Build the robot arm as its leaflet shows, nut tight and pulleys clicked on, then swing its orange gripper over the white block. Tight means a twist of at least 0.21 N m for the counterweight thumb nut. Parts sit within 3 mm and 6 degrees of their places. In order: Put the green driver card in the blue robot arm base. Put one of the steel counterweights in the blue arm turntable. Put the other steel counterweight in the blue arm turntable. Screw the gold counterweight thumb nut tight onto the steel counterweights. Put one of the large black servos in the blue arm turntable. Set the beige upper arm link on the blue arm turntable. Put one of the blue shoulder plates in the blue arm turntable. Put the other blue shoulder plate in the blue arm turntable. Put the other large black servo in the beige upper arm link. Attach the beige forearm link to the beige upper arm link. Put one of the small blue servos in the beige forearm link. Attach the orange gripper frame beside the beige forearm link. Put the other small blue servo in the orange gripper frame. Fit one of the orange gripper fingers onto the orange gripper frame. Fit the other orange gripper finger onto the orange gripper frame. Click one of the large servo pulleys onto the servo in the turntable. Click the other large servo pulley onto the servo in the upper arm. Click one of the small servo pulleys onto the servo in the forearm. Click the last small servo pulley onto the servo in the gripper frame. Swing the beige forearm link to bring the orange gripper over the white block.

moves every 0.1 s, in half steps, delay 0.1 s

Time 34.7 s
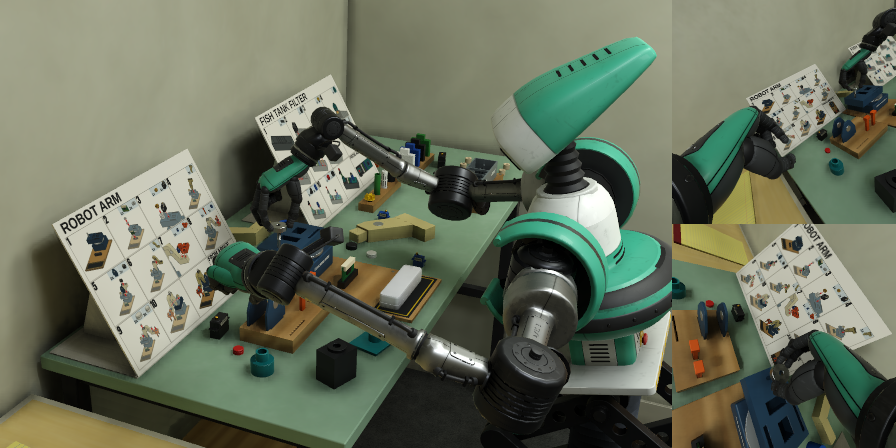C524 R475688675499600499405499470027t515525624i523566625m506567625r490543556l478541551e566684706 L469666564493585552567543439009t515470624i515436625m506457574r491460566l479461560e561663498

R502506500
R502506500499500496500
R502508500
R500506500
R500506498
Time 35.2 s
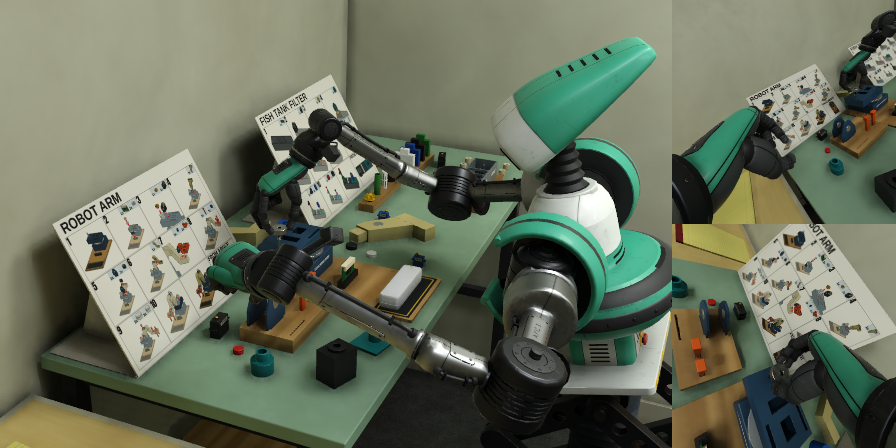C524 R475689675502600498405501470027t515525624i523566625m506567625r490543556l478541551e565684706 L469666564493585552567543439009t515470624i515436625m506457574r491460566l479461560e561663498

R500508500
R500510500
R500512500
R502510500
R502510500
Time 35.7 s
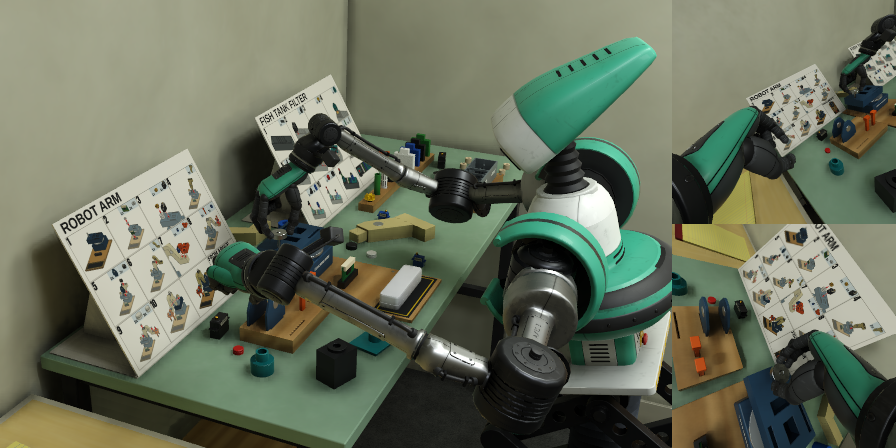C524 R475692675502600498405501469027t515525624i523566625m506567625r490543556l478541551e566685706 L469666564493585552567543439009t515470624i515436625m506457574r491460566l479461560e561663498

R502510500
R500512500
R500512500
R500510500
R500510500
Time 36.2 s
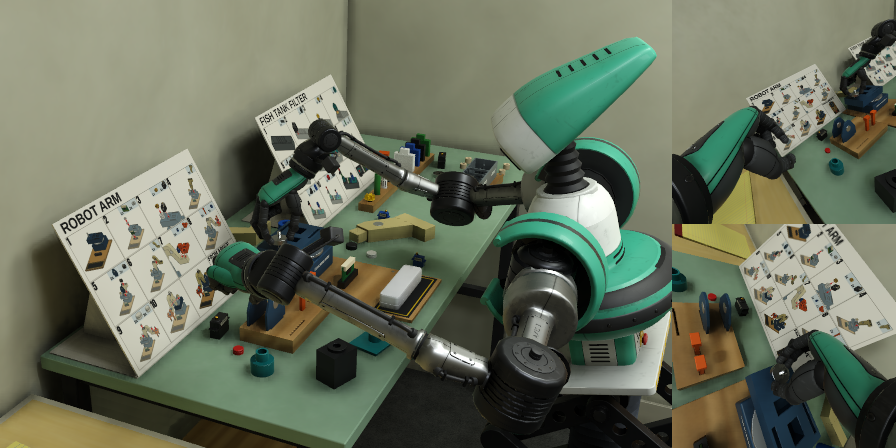C524 R475695675502600498405501470027t515525624i523566625m506567625r490543556l478541551e567687706 L469666564493585552567543439009t515470624i515436625m506457574r491460566l479461560e561663498

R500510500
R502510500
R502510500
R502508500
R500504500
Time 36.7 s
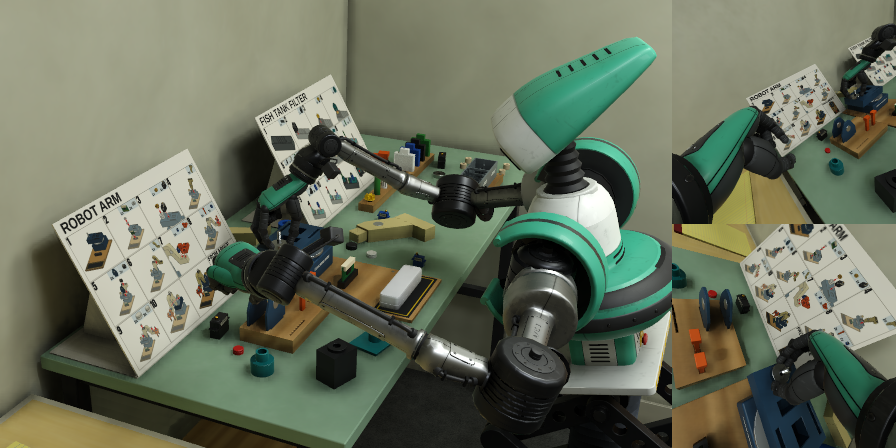C524 R475698675502600498405501470027t515525625i523566625m506567625r490543556l478541551e567688706 L469666564493585552567543439009t515470624i515436625m506457574r491460566l479461560e561663498

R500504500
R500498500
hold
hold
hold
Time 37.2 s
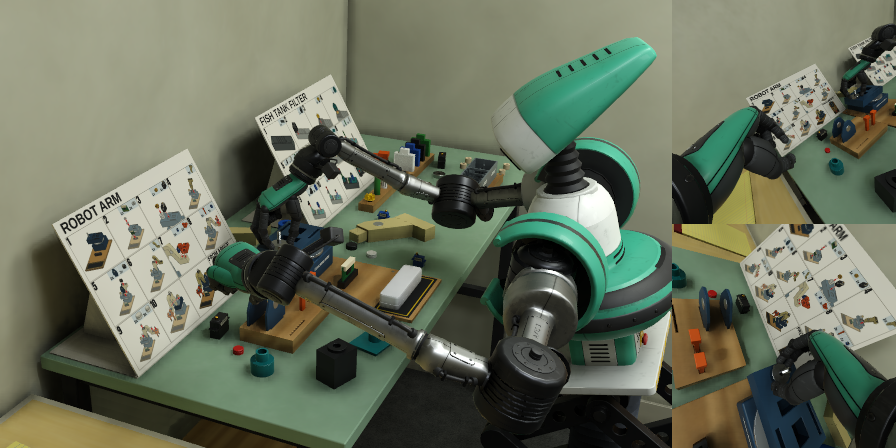C524 R475698675502600498405501470027t515525625i523566625m506567625r490543556l478541551e567689706 L469666564493585552567543439009t515470624i515436625m506457574r491460566l479461560e561663498

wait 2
R500500500t500507499i500497500m500496499
Rt500502500i500499500m500499500
Rt500499500i500501500m500501500
Rt500499500i500502500m500502500
Rt500498500i500503500m500503500
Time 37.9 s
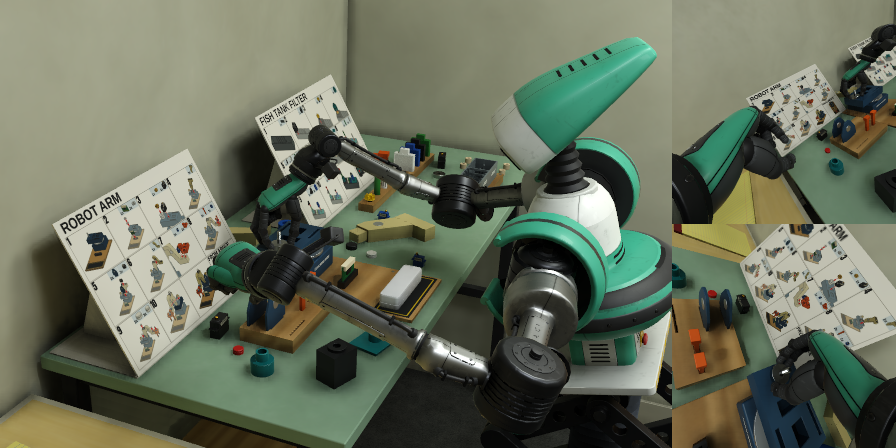C524 R475698675502600498405501470029t515523625i524567625m506568625r490543556l478541551e567688706 L469666564493585552567543439009t515470624i515436625m506457574r491460566l479461560e561663498

Rt500498500i500503500m500503500
Rt500496500i500505500m500506500r500499502l500499501
Rt500497499i500505500m500506500r500496504l501497503
Rt500499500m500506501r500499505l500498505
Rr500499503
R502492500t501500500i500501500m500503501r500501505l500500502
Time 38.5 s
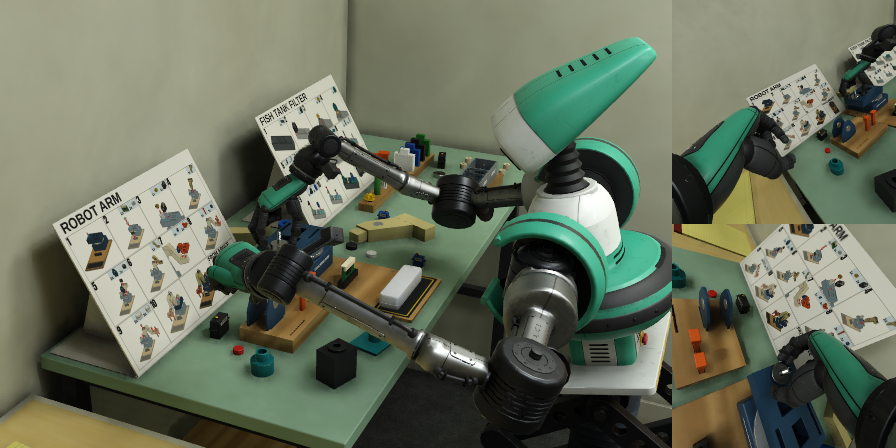C524 R475698675502600498405501470040t514519624i524573625m506574625r490541559l479539554e567688706 L469666564493585552567543439009t515470624i515436625m506457574r491460566l479461560e561663498

R502466500l501500502
R503436506500504500500m500501500
R512408518500508500500m500498500r500500502
R523402535500512500500l500500502
R537408557500514500500r500499501
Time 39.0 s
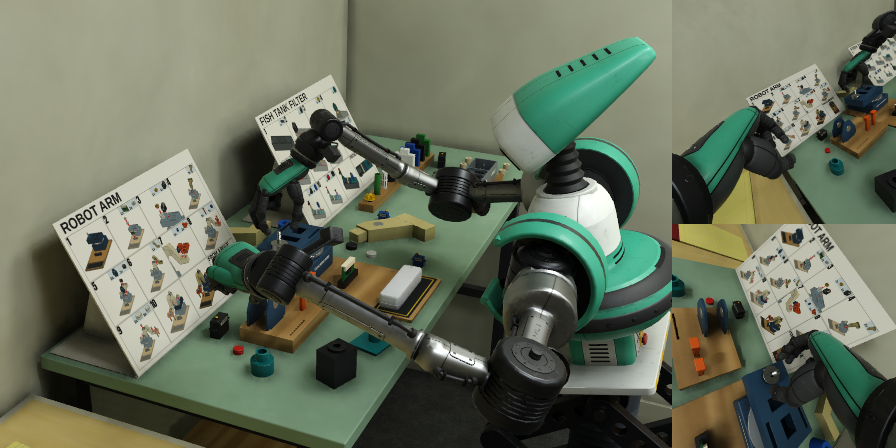C524 R476687677502600498404501472041t515519624i524574625m506576626r490541564l479539557e566683707 L469666564494585552567543439009t515470624i515436625m506457574r491460566l479461560e561663498

R546424575500516500500r500499501
R555442588502518500500l500500501
R560456593502522500500
R562470597500524498500
R563480599500528498500
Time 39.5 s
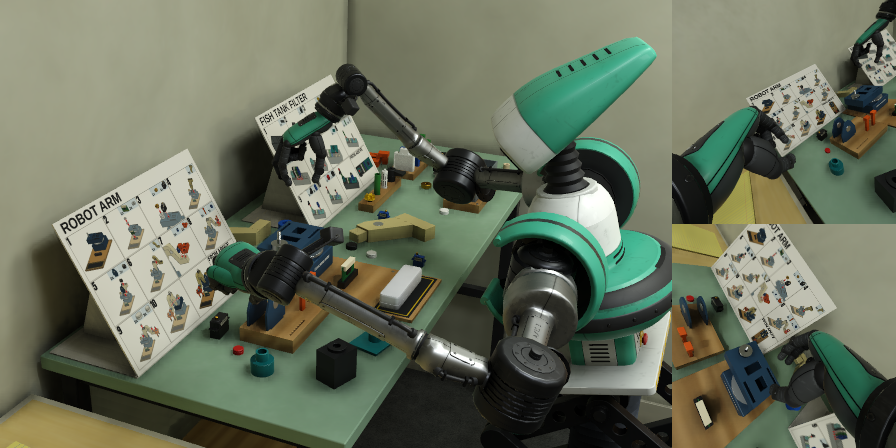C524 R487669695501600498401500487040t515519624i524574625m506575626r490540566l478539559e571677716 L469666564494585552567543439009t515470624i515436625m506457574r491460566l479461560e561663498

R563488601500530498500
R563494601502534498500
R563498599502538498500e562500547
R562502597502540498500e574490550
R558506593500540500500e571492544
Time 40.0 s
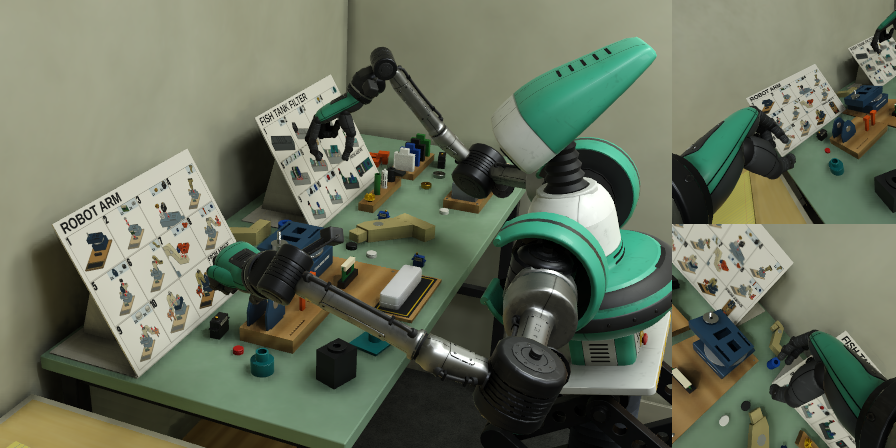C524 R502666721501600498401501514040t515519624i524574625m506575626r490540566l478539559e584678728 L469666564494585552567543439009t515470624i515436625m506457574r491460566l479461560e561663498

R555508588500540500500
R553512584502540498500
R552510580502540498500
R550512577502540498500
R548514577502540500500
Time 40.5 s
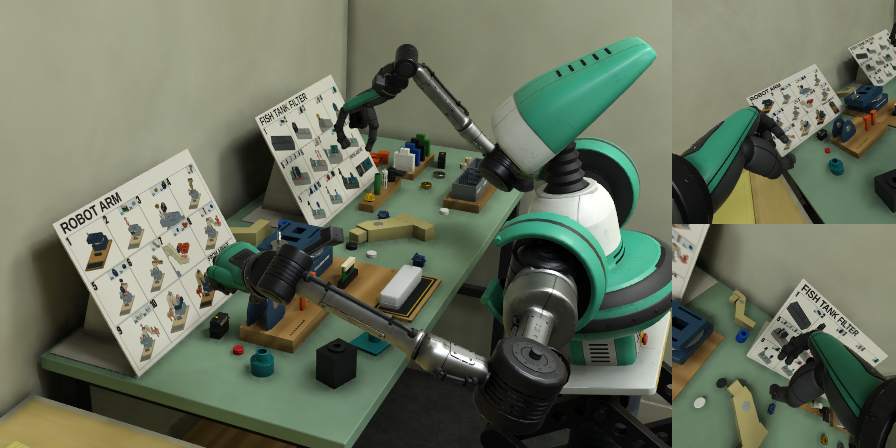C524 R516668743500600499412501548040t515519624i524574625m506575626r490540566l478539559e599678736 L469666564494585552567543439009t515470624i515436625m506457574r491460566l479461560e561663498

R548516575500542500500
R548516575500542498500
R546518575502540498500
R546520575502540498500
R548520577502540500500
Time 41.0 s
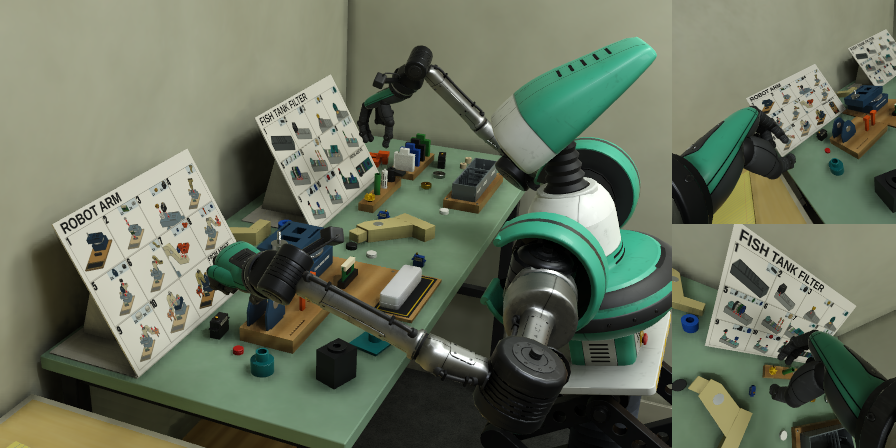C524 R528672762500600499434501575040t515519624i524574625m506575626r490540566l478539559e609679739 L469666564493585552567543439009t515470624i515436625m506457574r491460566l479461560e561663498

R550522579502542500500
R552524582502540498500e533494507
R553528584502540498500e531492506
R557530588502540500500
R558534591502540500500
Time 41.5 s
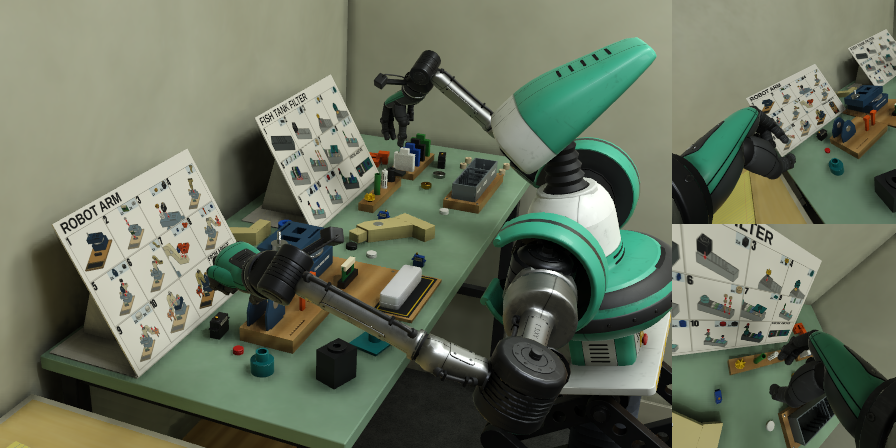C524 R540678783500600500464500593040t515519624i524574625m506575626r490540566l478539559e617678741 L469666564494585552567543439009t515470624i515436625m506457574r491460566l479461560e561663498

R560536593502538500500
R560538595502536498500
R558542595502532498500
R558544593502528500500
R558548593502524500500
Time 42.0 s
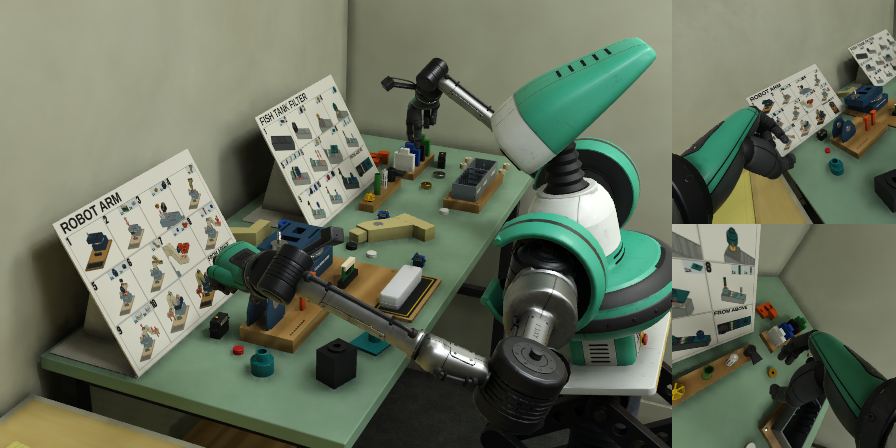C524 R555688806501600500495500600040t515519624i524574625m506575626r490540566l478539559e621678741 L469666564493585552567543439009t515470624i515436625m506457574r491460566l479461560e561663498

R558552593502522500500
R554556590502520500500
R551562584502516500500
R544568575502514500500
R536572561502510498500
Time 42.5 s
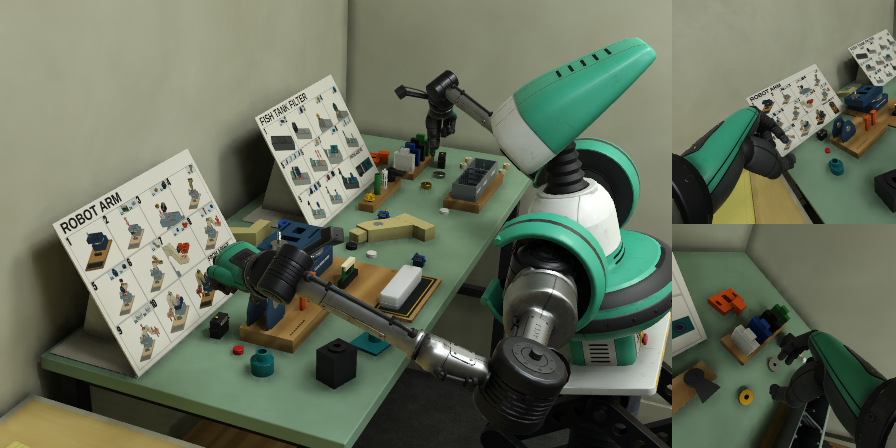C524 R569702829500600500514500599040t515519624i524574625m506575626r490540566l478539559e618677741 L469666564493585552567543439009t515470624i515436625m506457574r491460566l479461560e561663498

R521566537504508499500
R510552517
R501528506502502500500
R500510502
R498500500
